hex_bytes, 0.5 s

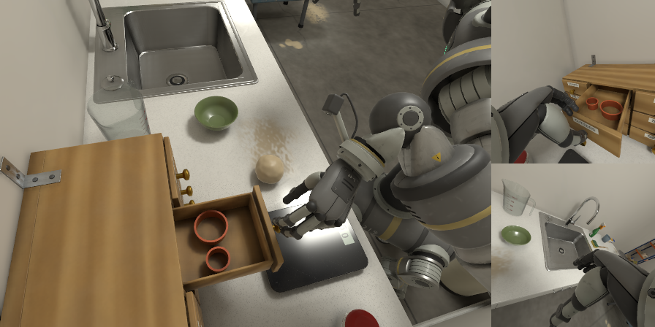R 231 314 665, 0 100 0, -87 0 50, 81, tips 13 -10 103, 18 89 104, 3 90 105, -11 90 102, -24 88 86. L 88 389 179, -54 84 3, 32 17 93, 34, tips 13 -16 104, 20 -62 105, 5 -62 105, -8 -34 55, -18 -33 49. Camera 606, 6 83 56, 100 -7 0

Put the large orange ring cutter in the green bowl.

80080080080080080000080080080080080080080080080080080080080080080090B78B886668650BA195A800800800800800800800800800800800800800800800
